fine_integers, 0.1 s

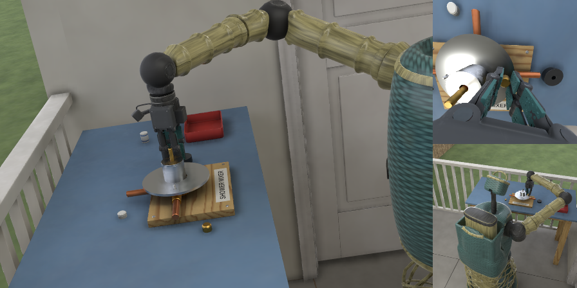R 729 -8 90, 0 0 -100, 5 -100 0, 17. Base. Camera 163 1272 702, 30 -87 -39, -95 -27 -15
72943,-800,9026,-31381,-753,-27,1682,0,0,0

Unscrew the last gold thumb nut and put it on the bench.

72864,-825,8901,-30366,-7924,-15,0,2,1,-2
